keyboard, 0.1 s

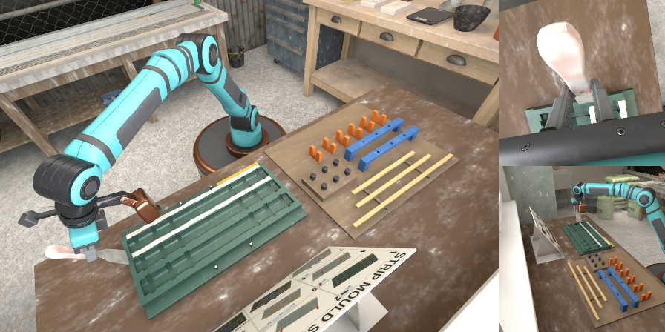R -431 554 261, -28 94 -18, -54 0 84, 25. Base. Camera 695, -7 74 67, 100 9 0

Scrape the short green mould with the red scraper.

> d3 f2 w2 x25
